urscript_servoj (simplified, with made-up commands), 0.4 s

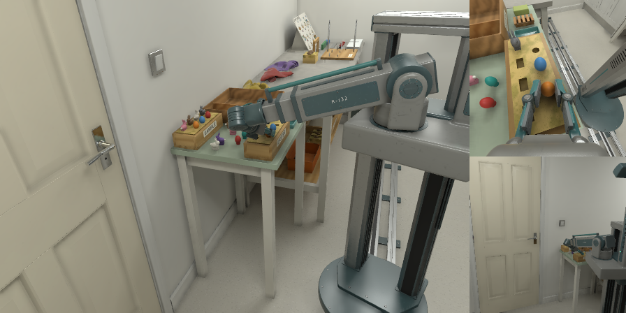R joints 65 74 34 31 -50 -98 -64, 76 -467 91, -82 -4 -57, -5 100 0, 25. Torso joints 697. Base. Camera 1067 265 680, -64 -59 -49, -65 76 -7
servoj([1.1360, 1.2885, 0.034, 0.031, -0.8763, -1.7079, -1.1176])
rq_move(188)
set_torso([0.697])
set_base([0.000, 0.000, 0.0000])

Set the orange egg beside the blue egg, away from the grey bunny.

servoj([1.1371, 1.2920, 0.033, 0.031, -0.8719, -1.7070, -1.1201])
rq_move(151)
set_base([0.000, 0.000, 0.0001])
